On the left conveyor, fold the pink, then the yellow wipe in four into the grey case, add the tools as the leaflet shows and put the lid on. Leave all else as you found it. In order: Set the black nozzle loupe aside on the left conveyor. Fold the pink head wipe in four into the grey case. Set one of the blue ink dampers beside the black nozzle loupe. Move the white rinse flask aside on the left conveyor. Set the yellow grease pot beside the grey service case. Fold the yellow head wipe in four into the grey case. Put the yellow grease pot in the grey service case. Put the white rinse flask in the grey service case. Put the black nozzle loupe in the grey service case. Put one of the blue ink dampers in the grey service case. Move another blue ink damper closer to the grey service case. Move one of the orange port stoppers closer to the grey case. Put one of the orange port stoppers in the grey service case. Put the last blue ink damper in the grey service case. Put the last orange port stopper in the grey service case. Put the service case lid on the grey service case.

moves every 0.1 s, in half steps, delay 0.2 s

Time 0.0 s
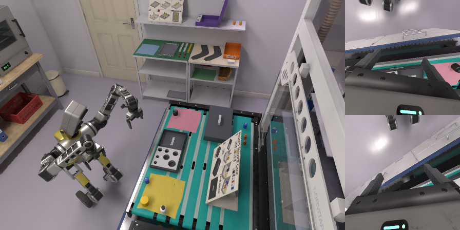C546 R372800434500600500559500581110e315778405 L424802517500600500559500581110e386769574

hold
R500496500 L500496500
R500488500e500488500 L500488500e500488500
R500476500e500474500 L500476500e500474500
R500464500e500464500 L500464500e500464500
R500454500e501458503 L500456500e499458497
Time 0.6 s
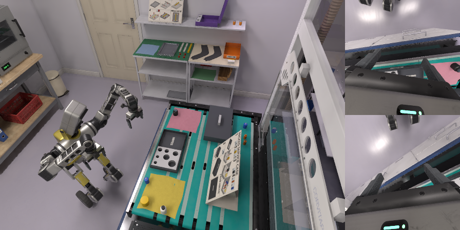C546 R372798434500600500559500581110e315777405 L424800517500600500559500581110e385768574

R500448500e502454505 L500448500e499456497
R500454500e501456503 L500452500e499456497
R500460500e500460500 L500460500e500458500
R500460500e500460500 L500462500e500460500
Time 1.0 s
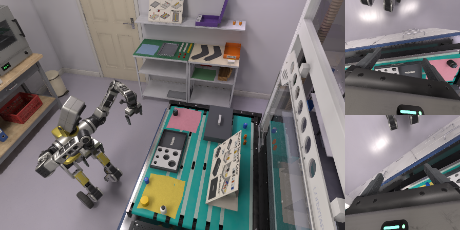C546 R372788434500600500559500581110e315769406 L424789517500600500559500581110e385759574

R500458500e500460500 L500458500e500460500
R500460500e500460500 L500460500e502460501
R500460500e500460500 L500460500e502460501
R500460500e500460500 L500460500e500460500
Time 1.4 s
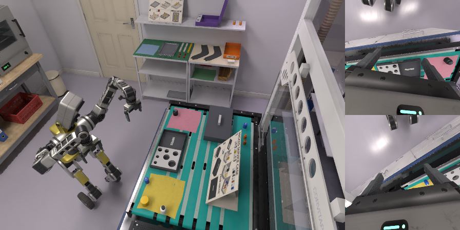C546 R372779434500600500559500581110e315760406 L424781517500600500559500581110e385750574

R500462500e500460500 L500462500e500460500
R500462500e498460499 L500462500e500460500
R500462500e498460499 L500462500e500460500
R500460500e500460500 L500460500e500460500
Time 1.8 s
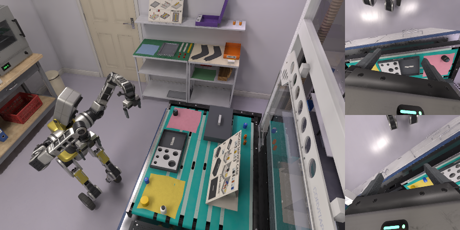C546 R372771434500600500559500581110e315751406 L424772517500600500559500581110e385742574

R500460500e501460498 L500460500e500460500
R500458500e500458500 L500458500e500458500
R500460500e501460498 L500460500e500460500
R500468500e500464496 L500468500e501462503
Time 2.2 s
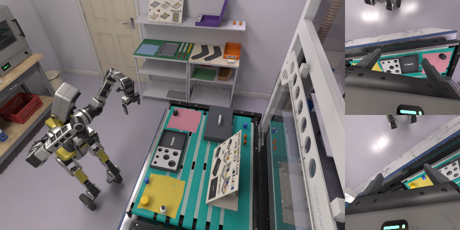C546 R372762434500600500559500581110e315742406 L424763517500600500559500581110e385733574

R500480500e498472495 L500480500e502472505
hold
hold
hold
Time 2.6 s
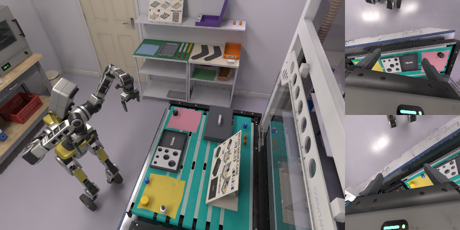C546 R372756434500600500559500581110e315735405 L424758517500600500559500581110e385725574

hold
hold
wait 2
L502502501496500498500
L504502500495500498500
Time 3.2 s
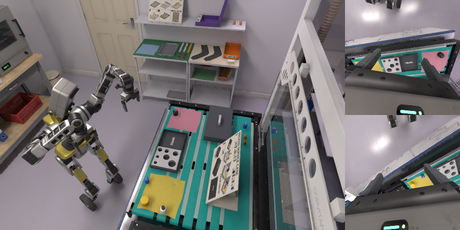C546 R372757434500600500559500581110e315734405 L424758517500600500559500581110e386725574

L506504501491500496500e494502513
L507506499490500493500e492504518
L509506500486500492500
L511508496483502490500e490512526
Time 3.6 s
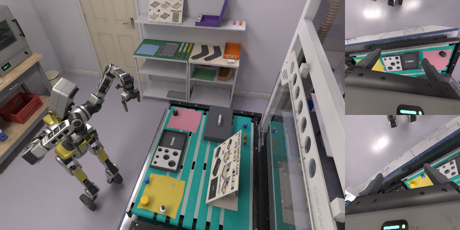C546 R372756434500600500559500581110e315734405 L425758517502600495559503581110e385726576

L511510494481502489500e486512531
L511508494479502488500e487516534
L512508492475502488500e489522539
L512508488471504487500e488526541
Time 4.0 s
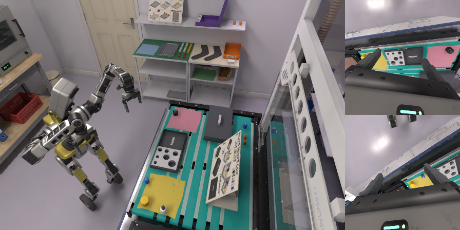C546 R372756434500600500559500581110e315734405 L427760516510598482560508580110e383728582

L510508483470506484500e488530541
L506506476466506482500e488536541
L506502472464506482500e490540542
L510496469461508480500e493544539
